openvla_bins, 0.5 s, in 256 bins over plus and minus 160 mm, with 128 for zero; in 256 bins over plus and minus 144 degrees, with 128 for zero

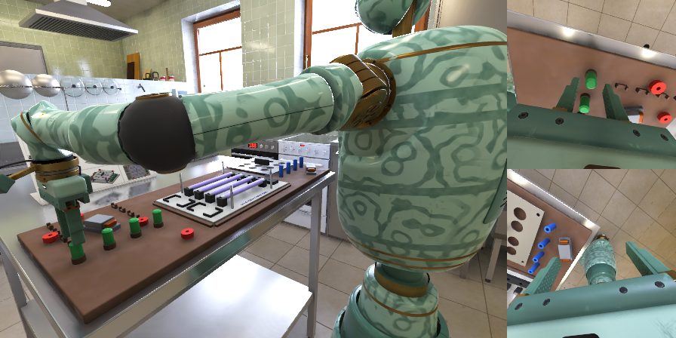R 341 -190 1103, 3 97 26, 99 -6 12, 110. L -355 129 493, 2 96 27, -80 -14 58, 40. Base. Camera 323, -3 -97 -26

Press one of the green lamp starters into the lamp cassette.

128 128 128 128 128 128 255 128 144 132 128 128 128 94 128 128 128
